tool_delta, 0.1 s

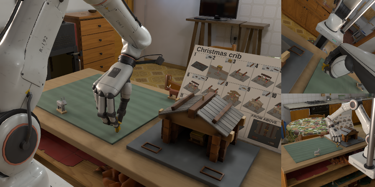R -77 444 803, 0 100 -1, -62 0 -78, 4, tips 21 56 176, 34 82 178, 9 80 178, -14 57 91, -30 56 82. Base. Camera 502, 0 39 92, 100 -1 0

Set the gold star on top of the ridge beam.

R500500484500500500496t501508497i499496499m499496498r500500496l501501496 B500500500
